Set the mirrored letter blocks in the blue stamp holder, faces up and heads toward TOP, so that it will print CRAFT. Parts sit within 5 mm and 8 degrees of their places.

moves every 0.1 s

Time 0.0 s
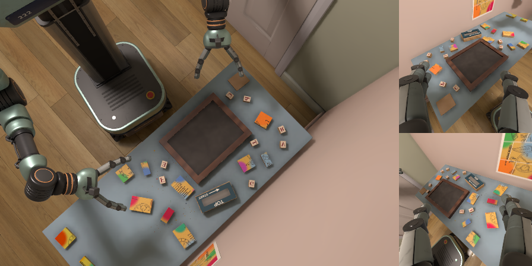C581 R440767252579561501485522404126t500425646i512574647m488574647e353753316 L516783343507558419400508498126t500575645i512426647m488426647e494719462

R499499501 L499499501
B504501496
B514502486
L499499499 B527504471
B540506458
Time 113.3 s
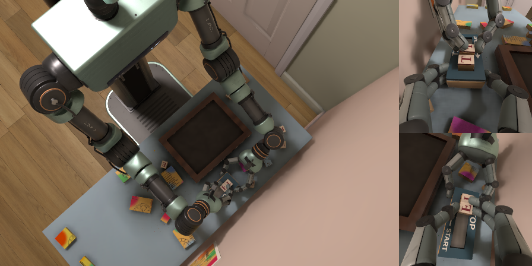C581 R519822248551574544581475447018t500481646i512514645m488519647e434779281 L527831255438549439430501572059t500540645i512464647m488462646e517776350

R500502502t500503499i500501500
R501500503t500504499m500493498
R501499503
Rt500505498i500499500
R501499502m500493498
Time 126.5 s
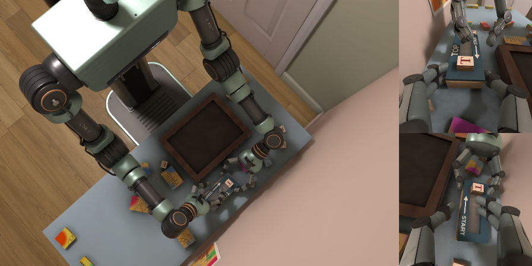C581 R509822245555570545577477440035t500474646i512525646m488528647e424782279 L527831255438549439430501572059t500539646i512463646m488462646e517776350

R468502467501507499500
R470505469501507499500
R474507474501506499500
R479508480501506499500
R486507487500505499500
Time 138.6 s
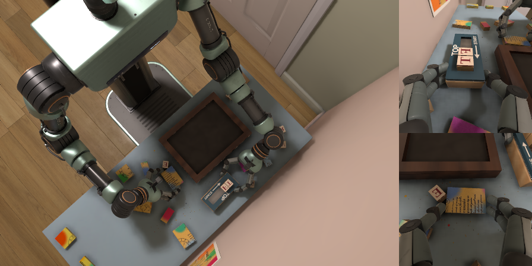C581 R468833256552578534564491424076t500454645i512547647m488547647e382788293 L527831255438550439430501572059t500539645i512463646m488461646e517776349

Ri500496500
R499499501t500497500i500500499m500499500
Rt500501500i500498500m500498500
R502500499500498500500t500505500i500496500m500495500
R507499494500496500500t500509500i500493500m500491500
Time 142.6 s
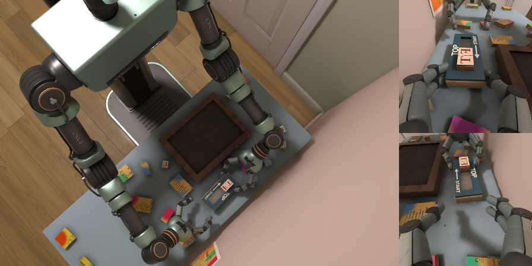C581 R497826228560562551565500424077t500452645i512546647m488547646e419775264 L527831255438549439430501572059t500539646i512463646m488462646e517776350

R503499506 L503499507 B502494499
R504499508 L503499508 B502493498
R505499509 L504499510 B503492498
R506499511 L505499512500499500500 B503491498
R507499512500499500500 L506499513 B504489498
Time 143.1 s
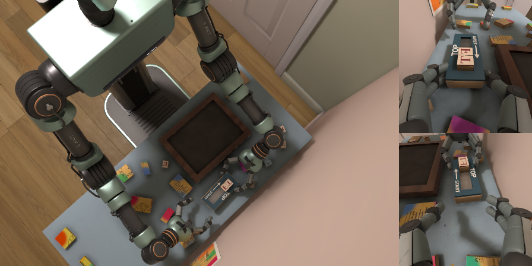C581 R497826228560562551565500424077t500452645i512546647m488547646e417777263 L527831255438550439430501571059t500539646i512463646m488462646e515778349

R508499513 L507499514 B504488498
R509499514 L508499514 B504487497
R509499515 L508499515500499501500 B504487497
R509499516500499500500 L509499517 B505486497
R509499516 L509499517 B505485497
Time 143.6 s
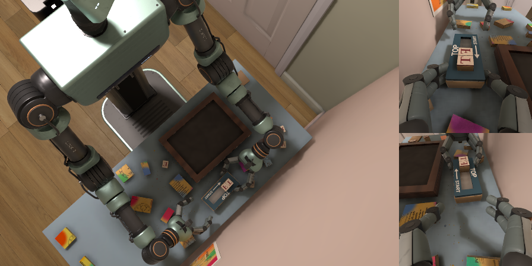C581 R497826228560561551565500424077t500452645i512546647m488547646e415779262 L527831255438550439430501571059t500539646i512463646m488462646e512781348

R510499516 L509499517 B505484497
R511499517 L510499518500499500500 B506484497
R510499517500499500500 L509499518 B506485497
R511499518 L510499518 B505484496
R511499518 L510499519 B505484496
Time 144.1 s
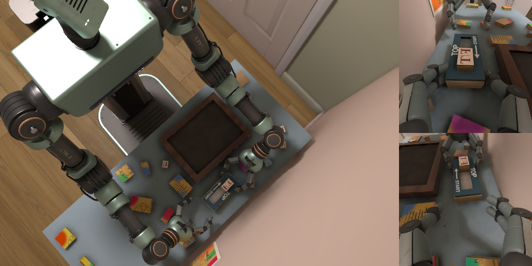C581 R497826228560562551565500424077t500452645i512546647m488547646e412781260 L528831255438550439430501572059t500539646i512463646m488462646e510782347

R510498517500499499500 L509499519500499500500 B505484497
R509499516 L508499517 B505485497
R510499516 L509499516 B505485497
R510499515 L509499516 B505486497
R509499514500499500500 L508499515500499501500 B505487497
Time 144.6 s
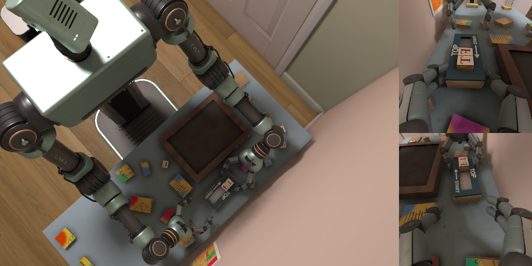C581 R498826228560561551565500424077t500452645i512546647m488547646e410783259 L528831255438550439430501572059t500539646i512463646m488462646e508783345

R508499513 L507499514 B504488497
R507499513 L507499513 B504488498
R505499511 L505499511 B503490498
R505499510 L504499510 B503491498
R505499508 L504499508 B502493499
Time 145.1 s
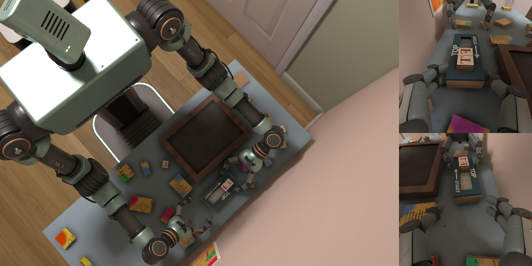C581 R497826228560561551565500424077t500452645i512546647m488547646e409783258 L527831255438550439430501572059t500539646i512463646m488462646e507783344

R503499506500499500500 L503499507 B502494499
R502499505 L502499506 B501496499
R502499504 L501499504 B501497499
L500499502
hold
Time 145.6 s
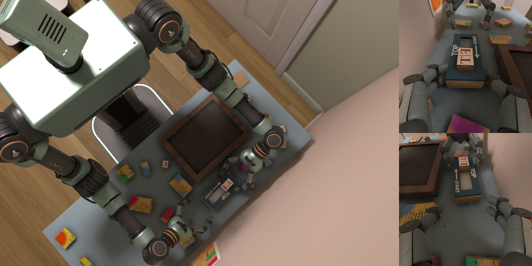C581 R497826228560561551565500424077t500452645i512546647m488547646e409783257 L527831255438550439430501572059t500539646i512463646m488462646e507783343

hold
R505502504502499498500 L499499501500500500500
R511505508504498496500
R516509511505497494500
R517511512506496493500 L499499500
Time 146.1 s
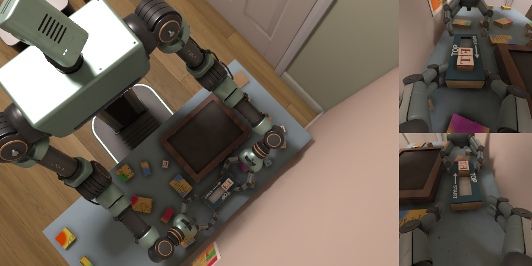C581 R503829232562554557568500427077t500452645i512546647m488547646e412781256 L528831255438550439430501572059t500539646i512463646m488462646e507783344

R514508510506496494500
R510504507505497495500t500504500i500496500m500495500
R506503506t500512500i500488500m500488500
R504502506i500488500m500488500
Rt500511500i500489500m500489500
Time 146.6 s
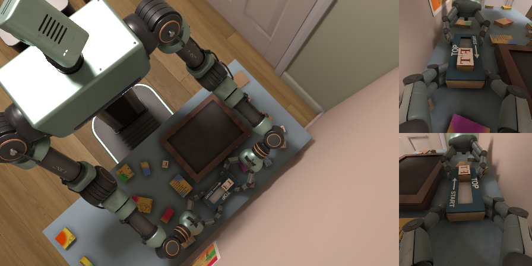C581 R508831235563547562570500429062t500460646i512538647m488539647e417777251 L528831255438550439430501572059t500539646i512463646m488462646e507783344

Rt500504500i500498500m500496500
Rt500514498i500492499m500490499
Rt500524494i500485497m500483497
Rm500482497
Rt500526493i500481496m500478496 Lt500481496i500515497m500516498
R499500501 Lt500493499i500505499m500505499
Lt500501500i500499500m500499500
R499501501 Lt500502500i500498500m500498500
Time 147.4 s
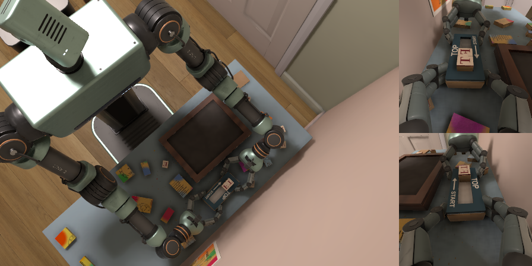C581 R508831235563547562570500429059t500462645i512537646m488539647e417777251 L528831255438550439430501572062t500540645i512461646m488460646e507783344

L499498500t500503500i500497500m500497500
L501495502t500504500i500496500m500496500
L503491504t500504500i500495500
L508484509i500497500m500498501
L511479512500499500500t500495500i500505500m500505501
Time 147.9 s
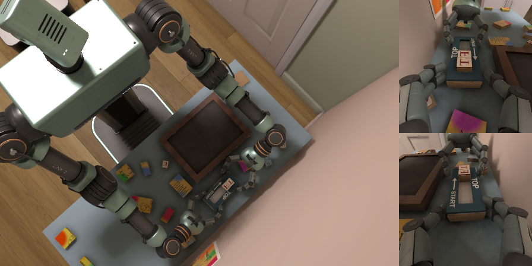C581 R508831235563547562570499429059t500462645i512537646m488539647e418777251 L529828257438550439430501572071t500544646i512456646m488456646e508783346

L510482511500495499500t500488500i500512500m500513501
L508489508500491498500t500488500i500512500
L508492508500486498500t500488500i500512500m500512500
L511493509501482497500t500497499i500502500m500502499
L512493510501481497500t500489498i500508499m500508498
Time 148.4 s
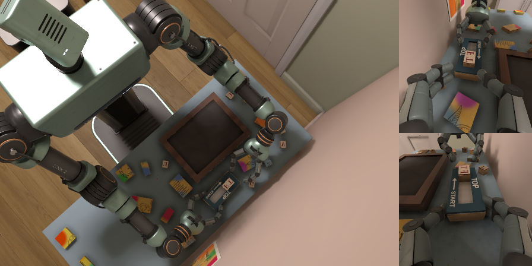C581 R508831235563547562570499429059t500462645i512537646m488539647e418777251 L536822262452552429418503557043t500530645i512470646m488470647e507784359

L512494510501480497500t500499500i500501500m500501500
L512495510501480497500t500492498i500507499m500507499
L512495510501480497500t500501501i500502501m500501501
L513496510501481497500t500496500i500503500m500503500
L513497510502481498500t500503502i500500501m500500501
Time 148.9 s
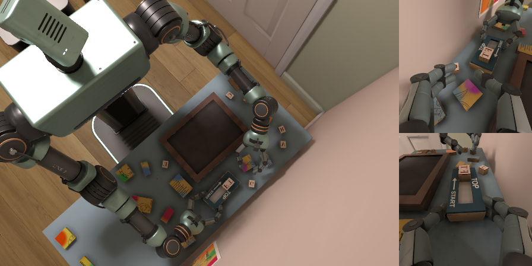C581 R508831235563547562570499429059t500462645i512537646m488539646e418777251 L544820267483556419403507524034t500525645i512475646m488474646e503783376

L513498510502481498500
L513498510503480498500t500503500i500499500
L512498509503480498500t500501500
L512497509502481498500
L512498509502481498500
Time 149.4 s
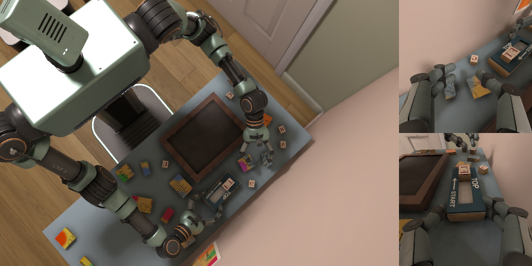C581 R508831235563547562570499429059t500462645i512537646m488539647e418777251 L552819272514560421401510489036t500527646i512474646m488474647e499782384

L513499509503481498500
L513499509503480498500
L513500509503480499500
L513500509503480499500
L514500509504480499500
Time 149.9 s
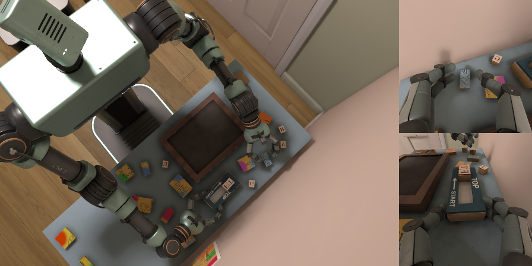C581 R508831235563547562570499429059t500462645i512537646m488539647e418777251 L560819277542563434411513456036t500527646i512474646m488474647e492785382

L514500509504480500500
L514500508503480500500
L514500508503480500500
L513502509504481500500
L514502508504481500500
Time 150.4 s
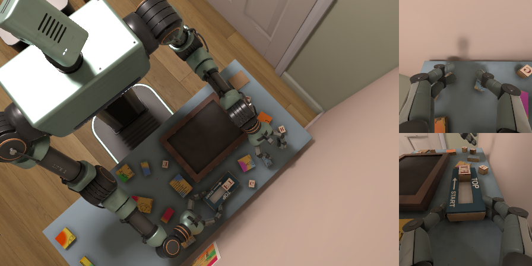C581 R508831235563547562570499429059t500462645i512537646m488539647e417777251 L568820282561566457432517429036t500527646i512474646m488474647e487789372

L514502508504480500500
L514502508503480501500
L513503508503480501500
L512503507503481501500
L509503505503481502500
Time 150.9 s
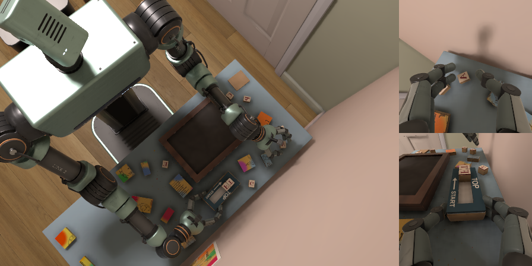C581 R508831235563547562570499429059t500462645i512537646m488539647e417777251 L576822286571569485461521410036t500527646i512474646m488474647e486791357

L506502503502484502500
L504501502502488501500
hold
L500499501500498500500
hold
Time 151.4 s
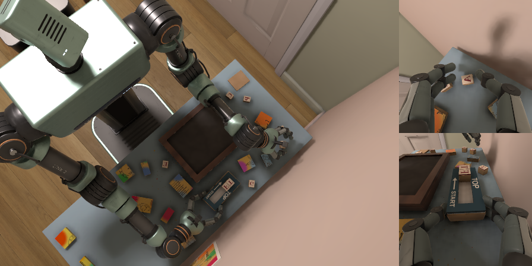C581 R508831235563547562570499429059t500462645i512537646m488539647e417777251 L578823288571571499477522405036t500527646i512474646m488474647e487790349

hold
L499507500
L499514500501500500500
L499517500
L499514500t500495500i500504500m500505500
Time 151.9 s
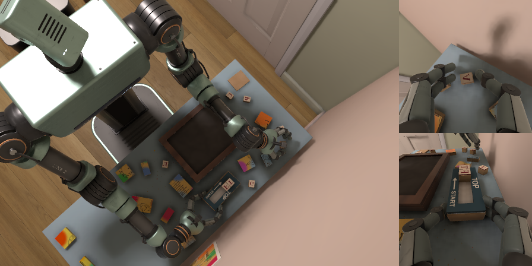C581 R508831235563547562570499429059t500462645i512537646m488539647e417777251 L579827288571571500477523405036t500527646i512474646m488474647e487790349

L498511500t500489500i500511500m500511500
L498508500t500496499i500502500m500503499
L499504500t500497500i500502500m500503500
Li500502500
Lt500494499i500505499m500505499
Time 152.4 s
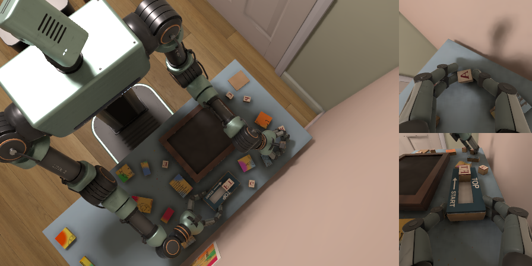C581 R508831235563547562570499429059t500462645i512537646m488539647e417777251 L578832287571571500477523405024t500520646i512479647m488480647e486791349

Lt500491497i500507498m500508498
Lt500489496i500508498m500510497
L500498500
L500495500i500504499m500511497
L499490500m500512496
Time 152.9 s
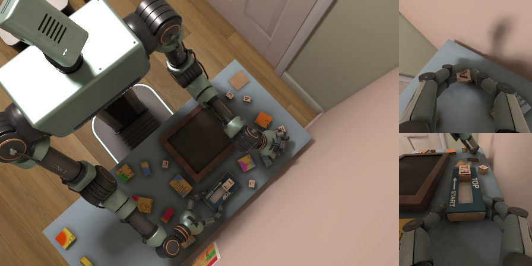C581 R508832235563547562570499429059t500462645i512537646m488539647e417777251 L578832288570571500477523405015t500517645i512489644m488480647e486791349

L499483500m500513496
L499478501
L499477501
L499480500
L500488500
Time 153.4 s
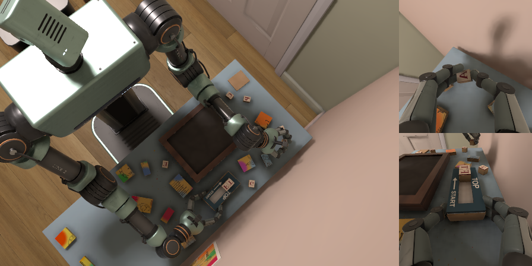C581 R508832235563547562570499429059t500462645i512537646m488539647e417777251 L578822288570571500477523405015t500517645i512489644m488480647e487790349

L500495500
hold
hold
L496497498500505499500
L492495496500510499500
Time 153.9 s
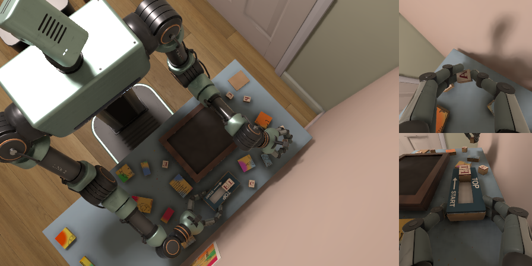C581 R508832235563547562570499429059t500462645i512537646m488539647e417777251 L578821287571571498475523406015t500517645i512489644m488480647e487790350

L488493494500514500500
L486492493500517500500
L483493491501519500500
L482494489501520500500
L481495488500520500500
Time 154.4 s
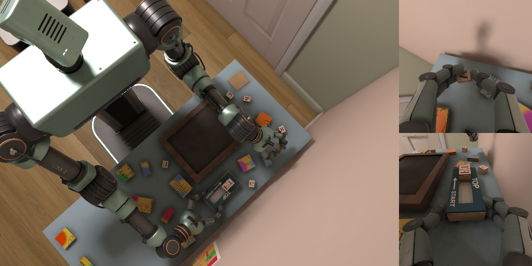C581 R508832235563547562570499429059t500462645i512537646m488539647e417777251 L570817282567571477447524419015t500517645i512489644m488480647e483791357

L481495488500519500500
L481496488500519500500
L482496488500519500500
L482497489500519500500
L481497488500520500500
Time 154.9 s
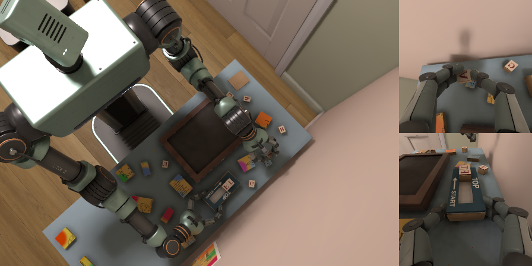C581 R508832235563547562570499429059t500462645i512537646m488539647e417777251 L560816275555571456422524442015t500517645i512489644m488480647e482791364

L481497488500520499500
L481498488500519499500
L481499488500519500500
L482498488500519500500
L482498488500520500500
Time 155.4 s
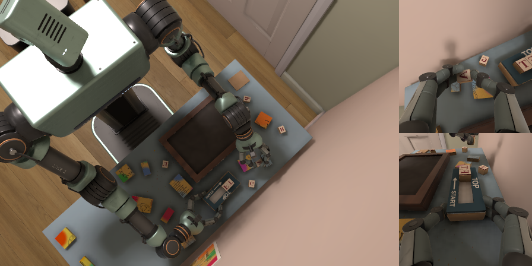C581 R508832235563547562570499429059t500462645i512537646m488539647e417777251 L550815269537570440407525472015t500517645i512489644m488480647e484790368

L482498487500520500500
Rt500524495m500477495 L482499487500519500500
L481500487500519500500
L481499488500519499500
L481499487500520499500
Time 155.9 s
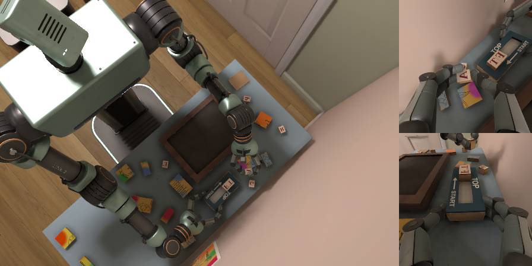C581 R508832235563547562570499429059t500461645i512537646m488539646e417777251 L540815262514570430404526507015t500517645i512489644m488480647e487790366

L482500487500519500500
L482500487500519500500
L482501487500520500500
L482501487500520500500
L481501487500519500500t500493498m500514495
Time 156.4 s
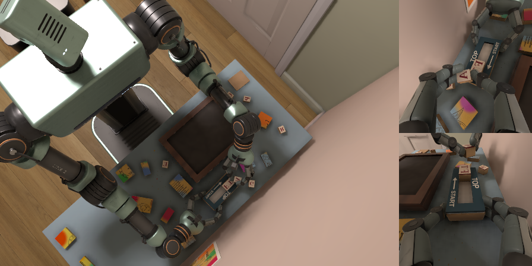C581 R508832235563547562570499429059t500461645i512537646m488538646e417777251 L530816255489570430412526540015t500517645i512489644m488480647e489790358

L482501487500519499500
L482502487500519499500
L482503486500519500500
L485503488500519500500
L488503491500518499500
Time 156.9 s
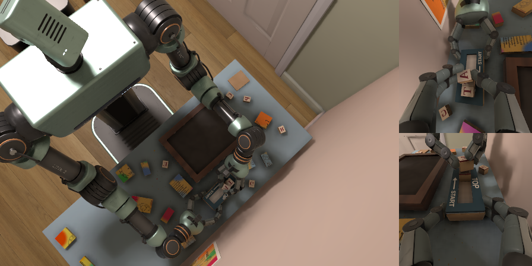C581 R508832235563547562570499429059t500461645i512537646m488538646e417777251 L520818248466570438432527568015t500518645i512489644m488480647e491789345

L491502494500516499500
L494502496500512500500
L497500498500506500500
hold
hold
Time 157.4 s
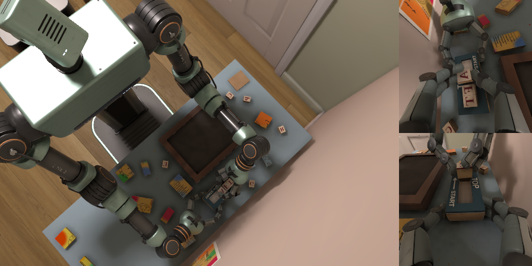C581 R508832235563547562570500429059t500461645i512537646m488538646e417777251 L517818246456571444445528579015t500518645i512489644m488480647e493788339

hold
L500503501501502501500
L500506501502504502500
L500507501
L500506501
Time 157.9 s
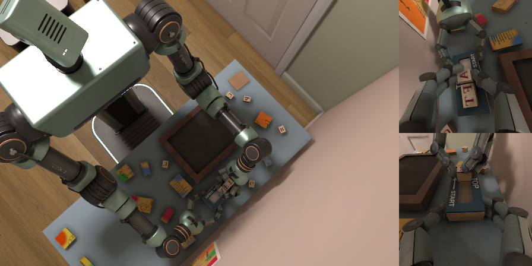C581 R508832235563547562570500429059t500461645i512536646m488538646e417777251 L518821246453571447447525581015t500518645i512489644m488480647e494787338

L499505501500501500500
L499505501
L500504501
L500504501
L500503501
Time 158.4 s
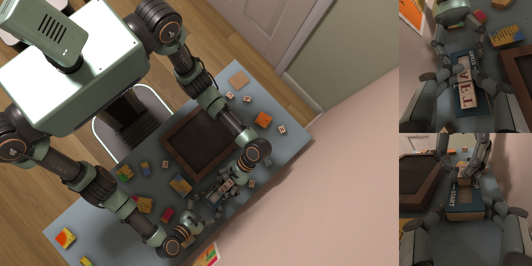C581 R508832235563547562570499429059t500461645i512536646m488538646e417777251 L518824246452571448448525582015t500518645i512489644m488480647e494787338

hold
Rt500526494i500483498m500479496 L500501501
hold
hold
L499500500t500494498m500510497
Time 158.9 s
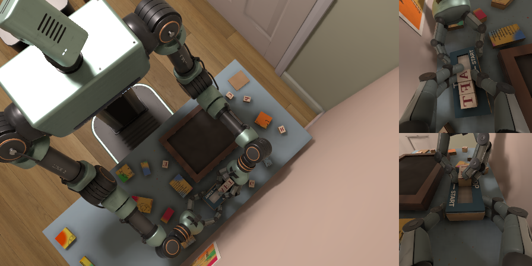C581 R508832235563547562570499429059t500461645i512537646m488538646e417777251 L518824246452571448448525582015t500517645i512489644m488480647e495787338

Lt500498499m500504499
Lt500501500i500499500m500499500
L499499500t500502500i500498500m500498500
L499496500t500504500i500496500m500497500
L499492500t500505500i500495500m500496499
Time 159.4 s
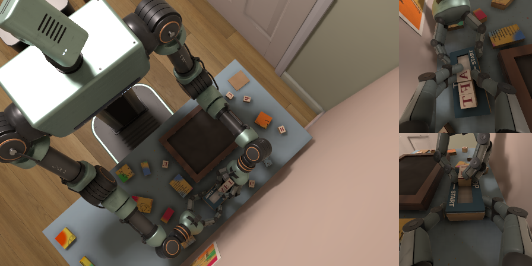C581 R508832235563547562570499429059t500461645i512537646m488538646e417777251 L518824246452571448448525582019t500519645i512488644m488478647e494787338

L499484501t500507500i500490501m500495499
L499478501i500491502m500498500
Ri500481497m500478495 L500484500t500503501i500492502
L500493500
Li500497501m500501500
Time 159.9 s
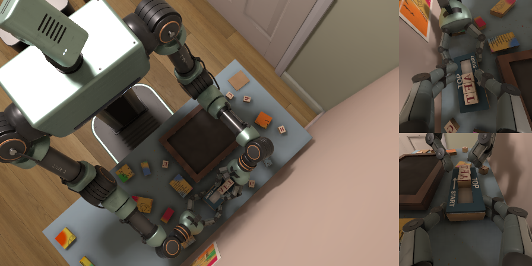C581 R508832235563547562570499429059t500461645i512537647m488539646e417777251 L518817246452571448448525582033t500526646i512477646m488474647e495787338

hold
L500499501t500501500i500498500m500499500
L506497507501501499500
L514495514502503498500
L523494523502505498500
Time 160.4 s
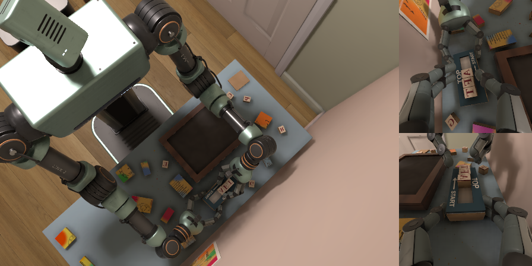C581 R508832235563547562570499429059t500461645i512537647m488539646e417777251 L521816249452572450450525583035t500527646i512474646m488474647e498786339

L529496529502506498500
L534498534503507497500
L536499536503506497500
L538500538503506497500
L538502538503507497500
